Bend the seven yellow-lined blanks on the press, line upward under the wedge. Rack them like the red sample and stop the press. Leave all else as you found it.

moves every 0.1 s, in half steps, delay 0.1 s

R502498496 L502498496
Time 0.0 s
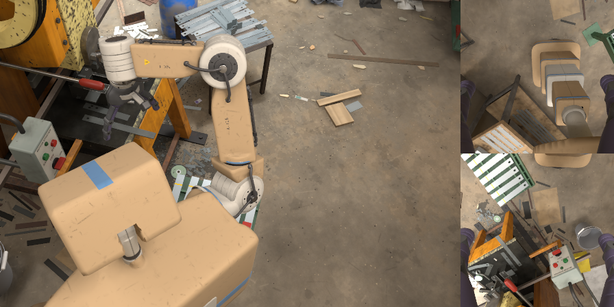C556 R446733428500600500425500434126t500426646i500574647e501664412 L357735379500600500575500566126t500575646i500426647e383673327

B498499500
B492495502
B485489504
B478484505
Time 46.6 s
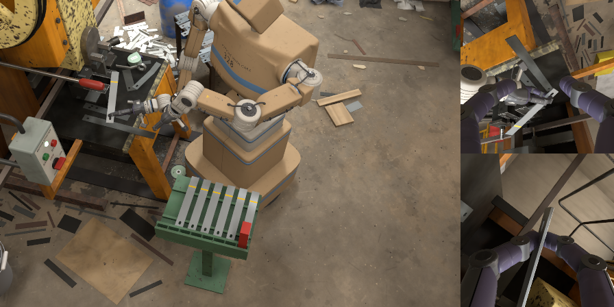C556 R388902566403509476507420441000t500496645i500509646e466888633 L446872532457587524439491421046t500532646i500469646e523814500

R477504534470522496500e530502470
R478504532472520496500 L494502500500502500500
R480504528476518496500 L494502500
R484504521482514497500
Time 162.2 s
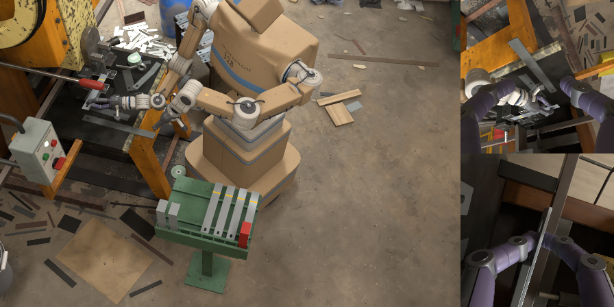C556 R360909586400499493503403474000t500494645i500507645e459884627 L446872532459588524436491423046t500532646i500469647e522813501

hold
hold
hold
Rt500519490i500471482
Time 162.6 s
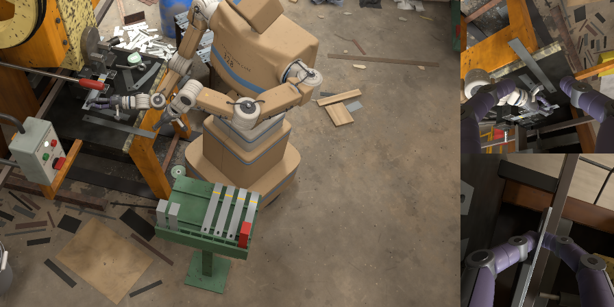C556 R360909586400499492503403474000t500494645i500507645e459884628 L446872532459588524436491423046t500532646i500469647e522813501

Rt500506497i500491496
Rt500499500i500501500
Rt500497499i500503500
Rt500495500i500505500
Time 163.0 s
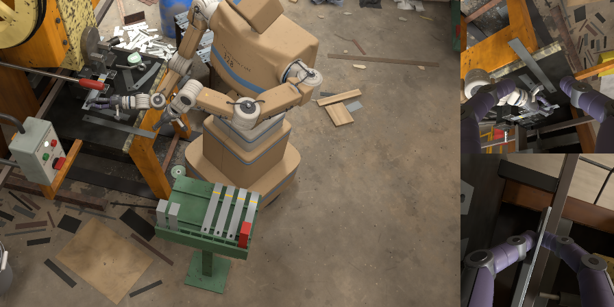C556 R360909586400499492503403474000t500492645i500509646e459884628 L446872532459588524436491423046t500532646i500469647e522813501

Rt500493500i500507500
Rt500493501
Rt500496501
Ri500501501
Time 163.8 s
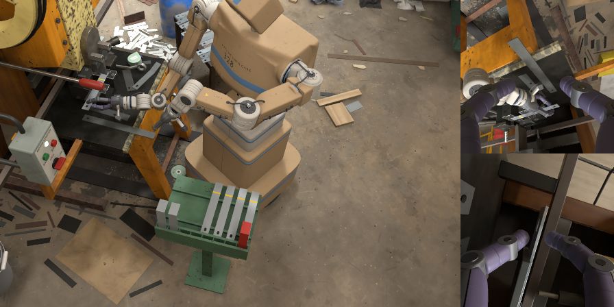C556 R361909586400499492503403474016t500483646i500516647e459884628 L446872532459588524436491423046t500532646i500469647e522813501

R551480480504498504500
R556462477509496507500
R556444475513492511500
R550426474517490515500e507506532
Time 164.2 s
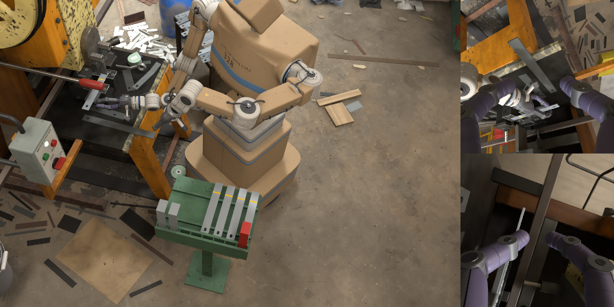C556 R373902581401497490506405470016t500483646i500516647e465887632 L446872532459588524436491423046t500532646i500469647e522813501

R540412475519490517500
R530402476522488518500
R526398478524488518500
R524394476524488520500e493500517
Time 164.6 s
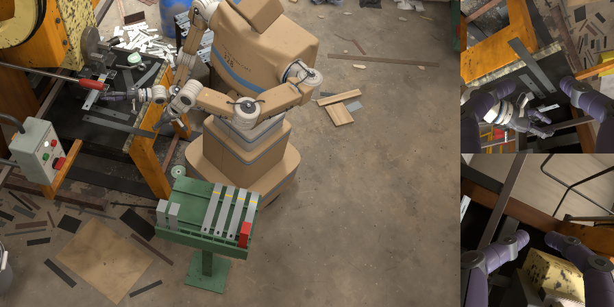C556 R382882575403488480520412457016t500483646i500516647e464887639 L446872532459588524436491423046t500532646i500469647e522813501

R524396478522488520500
R524394478522486520500
R524394476524486520500
R522394474524486520500
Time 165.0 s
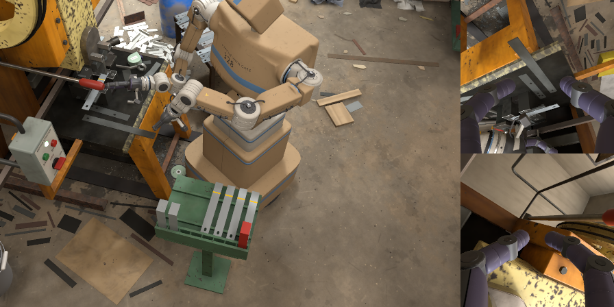C556 R388859570407480469535424446016t500483646i500516647e460887644 L446872532459588524436491423046t500532646i500469647e522813501

R520398474524488520500
R516400471524488522500
R509406463524486522500e455476469
R496418456526484522500
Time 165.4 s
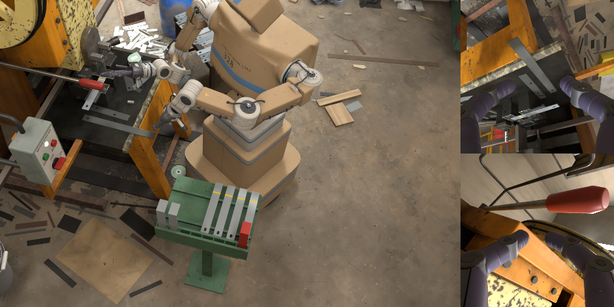C556 R393836564414473456551441437016t500483646i500516647e453883642 L446872532459588524436491423046t500532646i500469647e522813501

R484432447526484520500
R473448444526486520500
R466464447522488518500
R466482457517490513500
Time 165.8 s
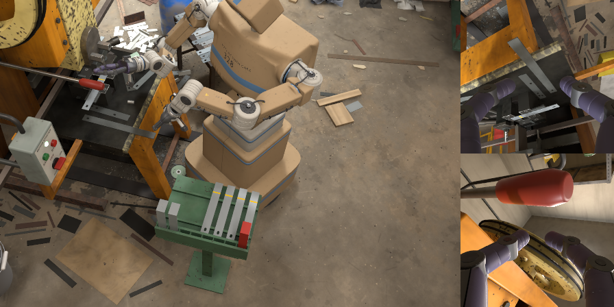C556 R390822552424470443564462434016t500483646i500516647e439875640 L446872532459588524436491423046t500532646i500469647e522813501

R473494468513492507500
R478500480508494503500
hold
hold
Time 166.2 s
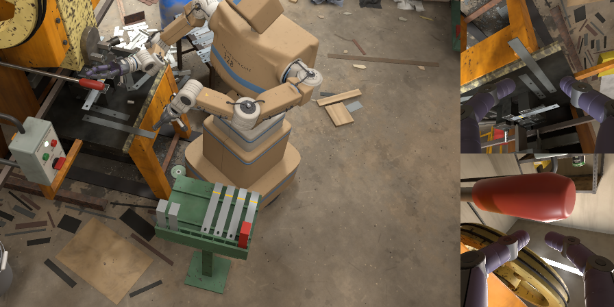C556 R386819546428471437569470434016t500483646i500516647e433869640 L446872532459588524436491423046t500532646i500469647e522813501

R496504500
R496504498500500500500
hold
R494504500
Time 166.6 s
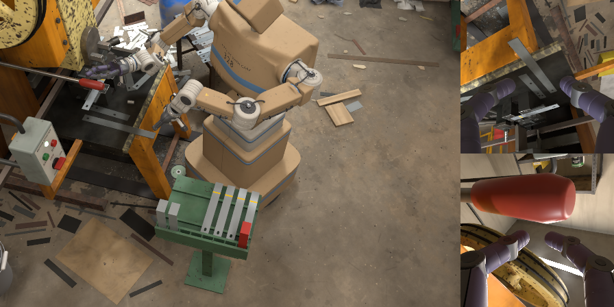C556 R386819546428471437570470435016t500483646i500516647e432868640 L446872532459588524436491423046t500532646i500469647e522813501

hold
R494506500t500490500i500510500
R494512500
R494524500i500509500
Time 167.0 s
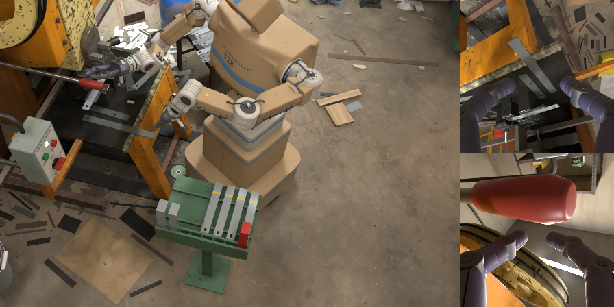C556 R386819546428471437569470435019t500481646i500517647e432868640 L446872532459588524436491423046t500532646i500469647e522813501

R494538502
R494550502
R492560501
R492568499
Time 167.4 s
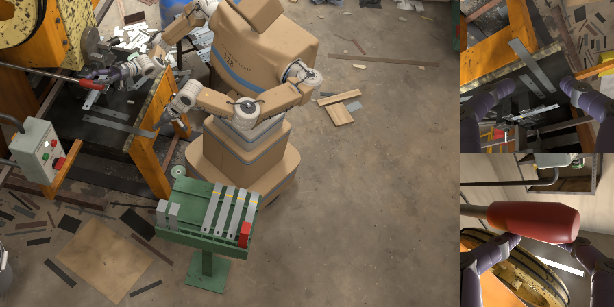C556 R385827546428470437570470435035t500474646i500526647e434871642 L446872532459588524436491423046t500532646i500469647e522813501

R492564499
R492554499
R494544498t500497501
Rt500496501e503504492
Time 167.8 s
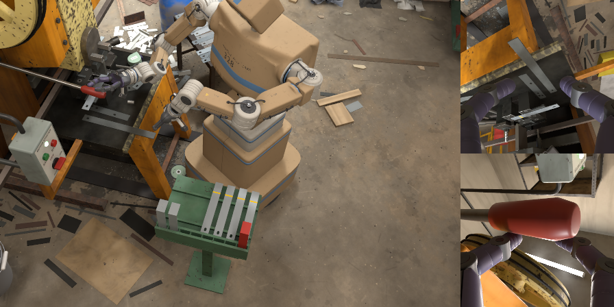C556 R385837547428470437570471435034t500476646i500526647e438873644 L447872532459588524436491423046t500532646i500469647e522813501

R496508498
R496486498t500496501
R498462498t500495501
R504448504500500496500
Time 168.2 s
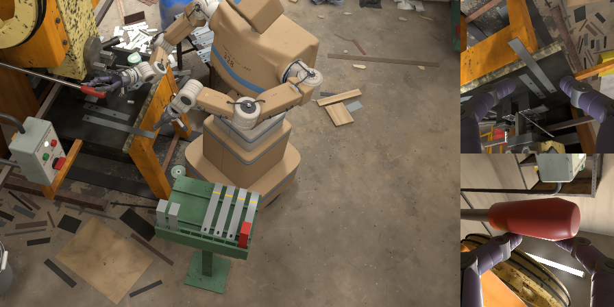C556 R385834546428470437570471434034t500475646i500526647e437873645 L447872532459588524436491423046t500532646i500469647e522813501

R513444517495504492500t500495500
R525456534489508489500t500496500
R536482549483510485500t500499500
R535516559478514480500t500502500
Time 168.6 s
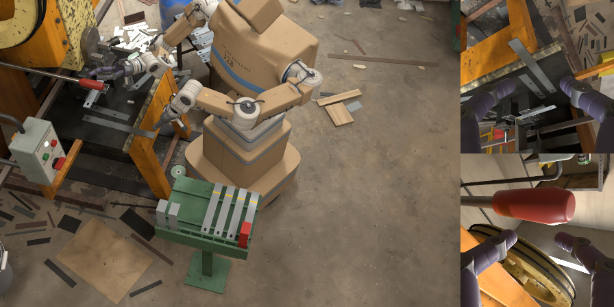C556 R390824551425471441566464434039t500470646i500526647e437873642 L446872532459588524436491423046t500532646i500469647e522813501

R523550562474518476500t500503500
R506576554474520476500
R491594541474520478500e567534491
R481608534474518478500e558526493
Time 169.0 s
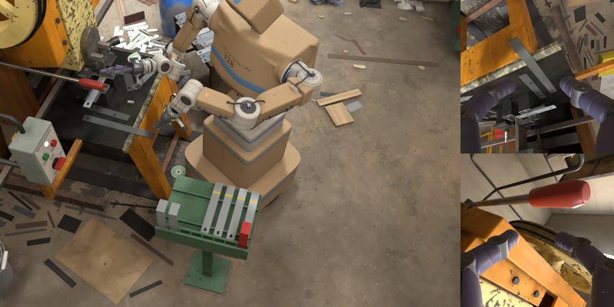C556 R394832562415475453553446435037t500473646i500526647e450882640 L447872532459588524436491423046t500532646i500469647e522813501

R474612528474518478500
R472612524476518478500e567524483
R472610522476516478500e564520477
R472616524476516478500
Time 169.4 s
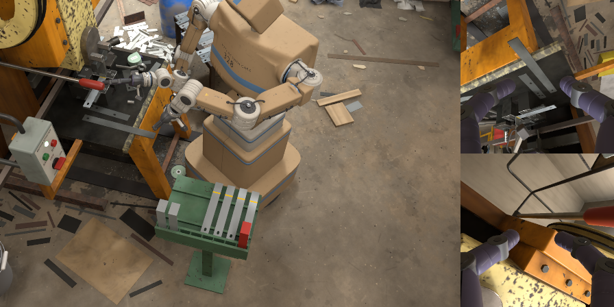C556 R389857569406482470532425442037t500473646i500526647e460886641 L446872532459588524436491423046t500532646i500469647e522813501

R470614522476516478500
R470614522478516478500
R470610522478516478500
R470608524478516478500
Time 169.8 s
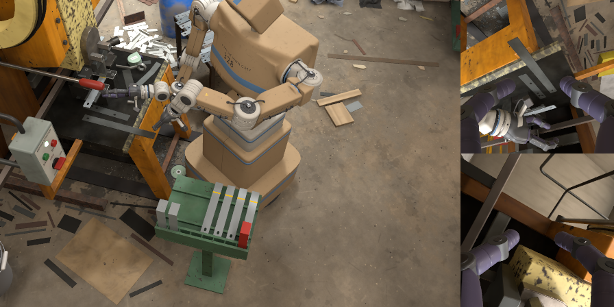C556 R383881575402493484514413453037t500473646i500526647e469889637 L446872532459588524436491423046t500532646i500469647e522813501

R464604523478516478500
R458598523480514481500e495494466
R454582522485510485500e484492475
R457560519491506489500e484492481
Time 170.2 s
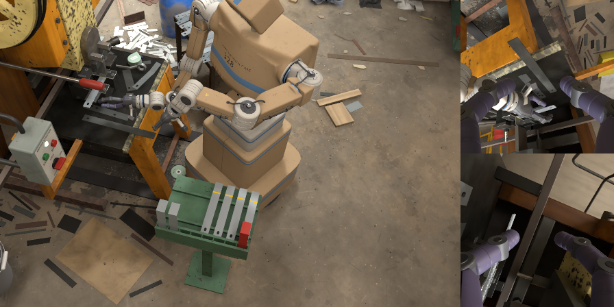C556 R376902580400504495498406467037t500473646i500526647e470888630 L446872532459588524436491423046t500532646i500469647e522813501

R467538511495504492500
R478522506
R488510503
R494506502500500498500
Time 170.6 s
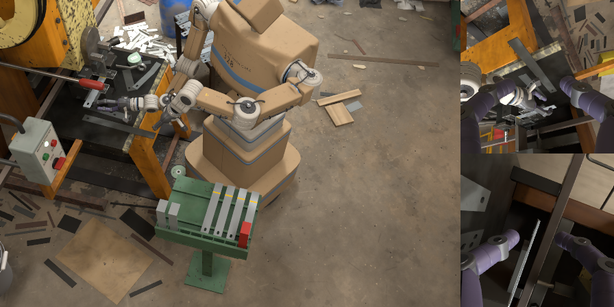C556 R370908582400508497493405470037t500473646i500526647e467886627 L446872532459588524436491423046t500532646i500469647e522813501

hold
hold
hold
hold
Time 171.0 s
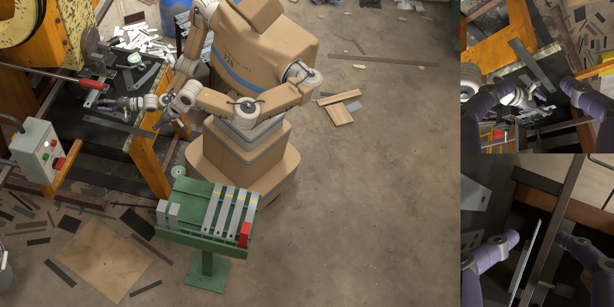C556 R370909583400509497493405470037t500473646i500526647e466887628 L446872532459588524436491423046t500532646i500469647e522813501

R496504500t500502500i500498500
R488504503t500506500i500494500
R476504506502500500500
R467506509t500506500i500494500
